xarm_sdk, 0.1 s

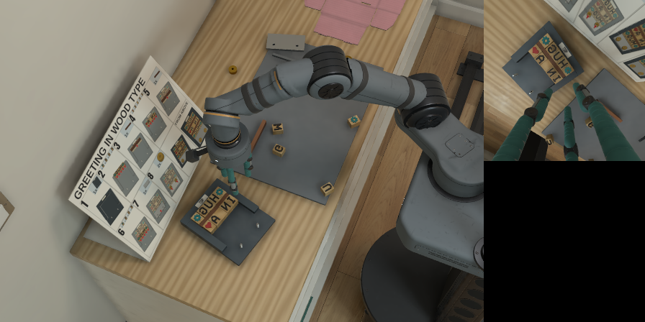R 559 172 101, -4 1 -100, 99 -14 -4, 52. Base. Camera 142 825 1644, 24 -40 -88, -91 -41 -6
arm.set_servo_cartesian([559.2, 171.5, 101.0, -177.8, -0.5, 81.8])
arm.set_gripper_position(343)
base.move(0.0, 0.0, 0.0)

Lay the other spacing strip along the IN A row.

arm.set_servo_cartesian([568.7, 112.0, 97.6, -178.4, -0.5, 84.3])
base.move(0.0, 0.1, 0.0)
